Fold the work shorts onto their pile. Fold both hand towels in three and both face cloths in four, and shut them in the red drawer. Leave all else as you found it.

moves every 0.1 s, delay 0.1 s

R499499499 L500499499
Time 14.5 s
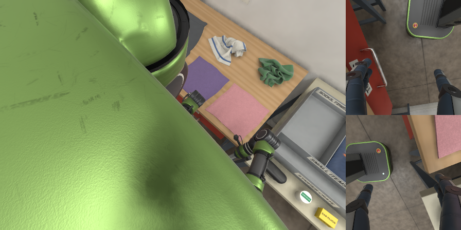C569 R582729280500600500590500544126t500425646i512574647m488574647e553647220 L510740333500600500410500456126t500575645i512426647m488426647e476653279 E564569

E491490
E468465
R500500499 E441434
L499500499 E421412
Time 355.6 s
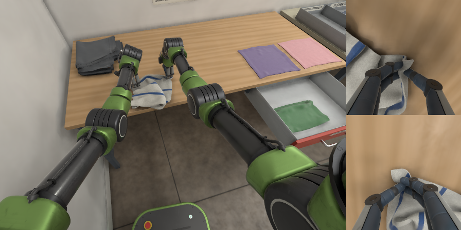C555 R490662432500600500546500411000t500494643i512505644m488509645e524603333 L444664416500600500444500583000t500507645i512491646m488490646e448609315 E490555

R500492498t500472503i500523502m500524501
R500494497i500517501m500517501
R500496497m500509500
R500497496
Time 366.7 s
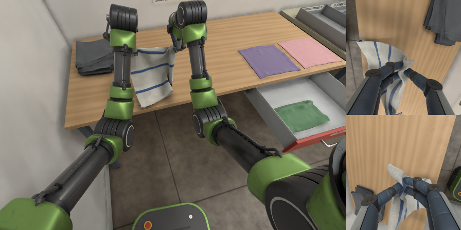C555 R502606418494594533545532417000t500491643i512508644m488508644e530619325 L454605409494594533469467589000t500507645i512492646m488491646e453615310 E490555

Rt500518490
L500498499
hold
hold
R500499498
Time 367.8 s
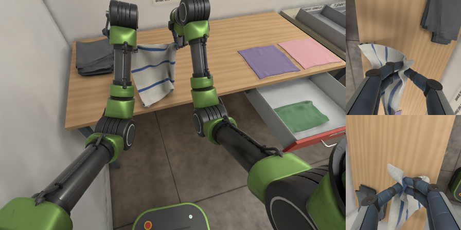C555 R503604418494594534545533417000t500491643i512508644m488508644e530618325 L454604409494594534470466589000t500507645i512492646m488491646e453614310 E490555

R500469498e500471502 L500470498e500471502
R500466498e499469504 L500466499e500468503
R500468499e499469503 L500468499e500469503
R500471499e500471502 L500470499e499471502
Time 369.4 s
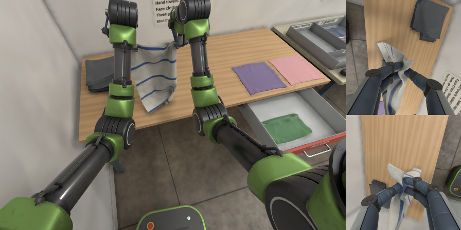C555 R503603417494594534545533417000t500491643i512508644m488508644e530617325 L454602409494594534470466589000t500507645i512492646m488491646e454613311 E490555

R500472499e500471501 L500472499e499471501
R500473499e500472501 L500473499e499472501
R499472498e500472501 L499472498e499472501
R499472498e500472501 L499472498e499472501
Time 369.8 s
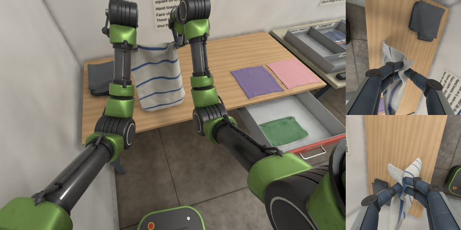C555 R503603417494594534545533417000t500491643i512508644m488508644e530617325 L454603409494594534470466589000t500507645i512492646m488491646e454613311 E490555

R499472498e500472501 L499473498e499472501
R500475498e501474500 L500476498e499474500
R500480498e501477498 L500480498e499477499
R500487499e501484499 L500486499e499483499
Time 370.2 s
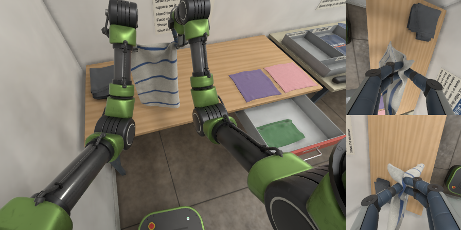C555 R503603417494594534545533417000t500491643i512508644m488508644e530617325 L454603409494594534470466589000t500507645i512492646m488491646e454614310 E490555

R500493499
hold
hold
hold
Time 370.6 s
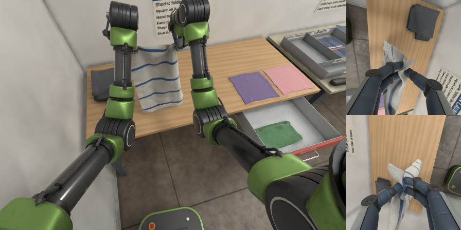C555 R503605417494594534545533417000t500491643i512508644m488508644e530619325 L454604409494594534470466589000t500507645i512492646m488491646e453615310 E490555

hold
hold
hold
hold
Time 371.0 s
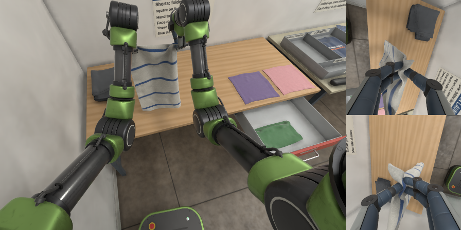C555 R503605417494594534545533417000t500491643i512508644m488508644e530619325 L454604409494594534470466589000t500507645i512492646m488491646e453615310 E490555

hold
hold
hold
hold
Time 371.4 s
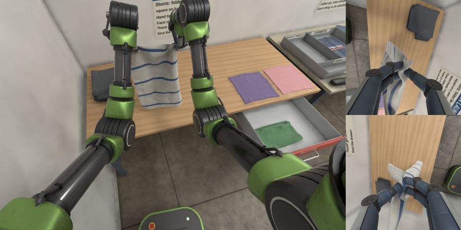C555 R503605417494594534545533417000t500491643i512508644m488508644e530619325 L454604409494594534470466589000t500507645i512492646m488491646e453615310 E490555

hold
hold
hold
hold
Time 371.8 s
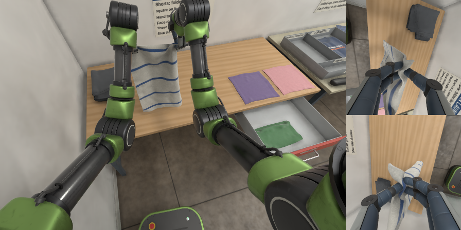C555 R503605417494594534545533417000t500491643i512508644m488508644e530619325 L454604409494594534470466589000t500507645i512492646m488491646e453615310 E490555

hold
hold
hold
hold
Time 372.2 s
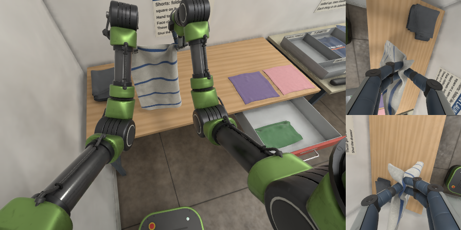C555 R503605417494594534545533417000t500491643i512508644m488508644e530619325 L454604409494594534470466589000t500507645i512492646m488491646e453615310 E490555

hold
hold
hold
hold
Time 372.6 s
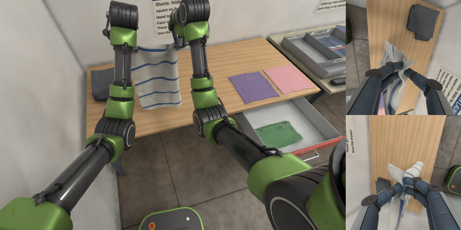C555 R503605417494594534545533417000t500491643i512508644m488508644e530619325 L454604409494594534470466589000t500507645i512492646m488491646e453615310 E490555

B502498500
B506493501
B512487503
B517480504
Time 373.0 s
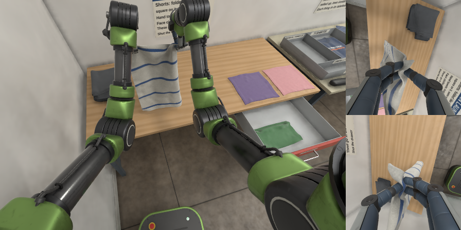C555 R503604418495594534545533417000t500491643i512508644m488508644e532619327 L454604409494594534469466589000t500507645i512492646m488491646e455615312 E490555

B523474504
B528468505
B532464506
B536460507
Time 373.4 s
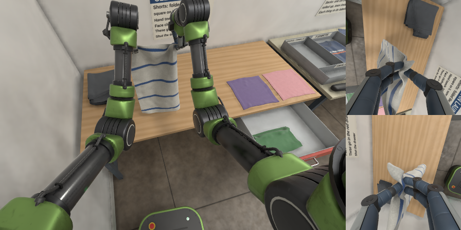C555 R503605418495594534545533417000t500491643i512508644m488508644e532619328 L454604409494594534470466589000t500507645i512492646m488491646e455615313 E490555

B540456508
B542452508
B544450508
B546448509
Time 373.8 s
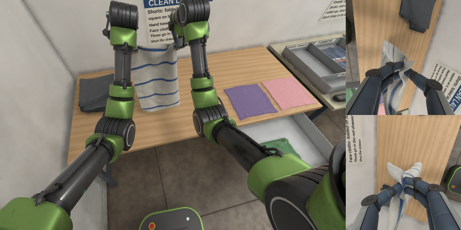C555 R503605418495594534545533417000t500491643i512508644m488508644e533619328 L454604409494594534470466589000t500507645i512492646m488491646e456615313 E490555

B548447509
B547447509
B547448509
B545449509
